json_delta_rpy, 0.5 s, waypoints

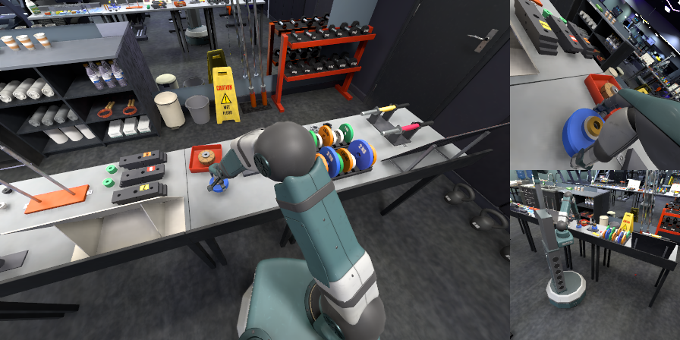R 445 442 838, 0 0 -100, 68 74 0, 80, tips 16 0 125, 21 96 127, 4 95 125. Base. Head 11 53. Camera 14 188 1543, 60 12 -80, 19 -98 0

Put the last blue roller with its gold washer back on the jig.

{"arm": {"position": {"x": 89.2, "y": -89.4, "z": 157.1}, "rotation": {"roll": 0.0, "pitch": 0.0, "yaw": -12.4}, "grip": 0.68, "thumb": {"thumb_x": 0.0, "thumb_y": 20.7, "thumb_z": 0.2}, "index": {"index_x": -0.5, "index_y": -10.2, "index_z": 1.7}, "middle": {"middle_x": 0.6, "middle_y": -12.1, "middle_z": -0.9}}, "base": {"forward": -0.1, "left": 0.0, "turn_left": 0.0}}
